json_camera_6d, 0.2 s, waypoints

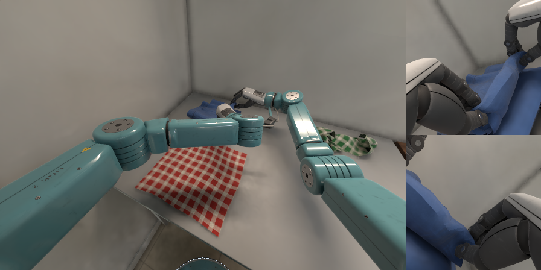R 151 -143 635, -51 22 83, -66 -72 -21, 0, tips 22 40 123, 21 59 127, 5 49 125. L 85 -51 546, 3 29 96, 42 86 -28, 0, tips 16 -41 124, 21 -56 126, 6 -53 125. Base. Head 0 46. Camera 1242, 0 -70 -72
{"right": {"position": [0.151, -0.143, 0.635], "rotation": [-0.549, 0.660, -0.513, -0.662, -0.718, -0.214], "gripper": 0.000, "thumb": [0.022, 0.040, 0.123], "index": [0.021, 0.059, 0.127], "middle": [0.005, 0.049, 0.125]}, "left": {"position": [0.085, -0.051, 0.546], "rotation": [0.906, -0.411, 0.100, 0.422, 0.864, -0.275], "gripper": 0.000, "thumb": [0.016, -0.041, 0.124], "index": [0.021, -0.056, 0.126], "middle": [0.006, -0.053, 0.125]}, "base": [0.000, 0.000, 0.000], "head": [-0.001, 0.801]}

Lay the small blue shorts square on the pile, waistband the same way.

{"right": {"position": [0.162, -0.134, 0.637], "rotation": [-0.535, 0.657, -0.531, -0.669, -0.713, -0.210], "gripper": 0.000, "thumb": [0.021, 0.074, 0.105], "index": [0.019, 0.028, 0.112], "middle": [0.005, 0.038, 0.118]}, "left": {"position": [0.097, -0.042, 0.546], "rotation": [0.909, -0.406, 0.091, 0.415, 0.869, -0.270], "gripper": 0.000, "thumb": [0.021, -0.075, 0.104], "index": [0.020, -0.030, 0.112], "middle": [0.005, -0.043, 0.119]}, "base": [0.000, 0.000, 0.000], "head": [-0.002, 0.803]}
